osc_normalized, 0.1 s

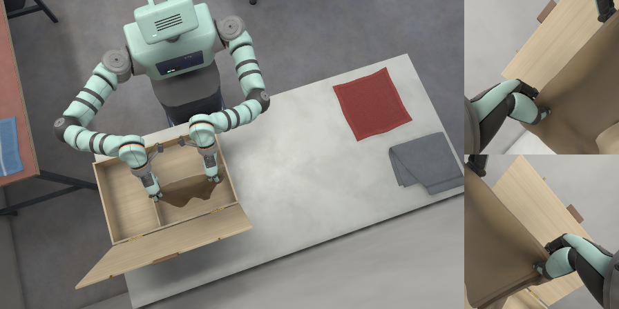R 585 -210 1175, 17 1 -98, 98 1 17, 3, tips 14 36 102, 18 51 106, 2 51 105. L 587 -19 1177, 17 0 -99, -99 3 -17, 2, tips 15 -36 103, 18 -51 105, 2 -49 105. Base. Camera 747 -8 2243, -19 7 -98, 31 95 1

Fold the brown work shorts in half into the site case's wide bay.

[0.000, 0.000, 0.000, 0.000, 0.000, 0.000, 1.00, 0.000, 0.000, 0.000, 0.000, 0.000, 0.000, 0.000, 0.000, 0.000, 0.000, 0.000, 0.000, 0.000, 0.000, 0.000, 1.00, 0.000, 0.000, 0.000, 0.000, 0.000, 0.000, 0.000, 0.000, 0.000, 0.000, -0.050, 0.000]
